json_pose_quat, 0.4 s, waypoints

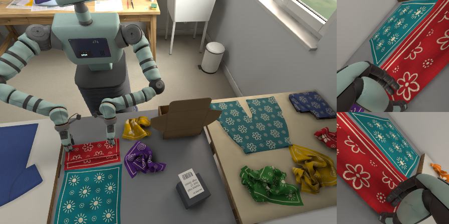R 520 -142 799, 0 0 -100, 100 4 0, 19, tips 13 23 104, 18 55 105, 4 56 105. L 511 66 799, 0 0 -100, -100 -5 0, 21, tips 13 -23 104, 17 -56 105, 3 -56 105. Base. Camera 1003 242 1704, -58 15 -80, 16 99 6
{"right": {"position": [0.520, -0.142, 0.799], "rotation": [0.000, -0.692, -0.722, 0.000], "gripper": 0.019, "thumb": [0.013, 0.023, 0.104], "index": [0.018, 0.055, 0.105], "middle": [0.004, 0.056, 0.105]}, "left": {"position": [0.511, 0.066, 0.799], "rotation": [0.002, -0.723, 0.691, -0.001], "gripper": 0.021, "thumb": [0.013, -0.023, 0.104], "index": [0.017, -0.056, 0.105], "middle": [0.003, -0.056, 0.105]}, "base": [0.000, 0.000, 0.000]}

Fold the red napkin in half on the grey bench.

{"right": {"position": [0.520, -0.143, 0.793], "gripper": 0.021, "thumb": [0.013, 0.022, 0.104], "index": [0.018, 0.056, 0.105]}, "left": {"position": [0.511, 0.066, 0.793], "thumb": [0.013, -0.022, 0.105], "middle": [0.003, -0.057, 0.105]}}
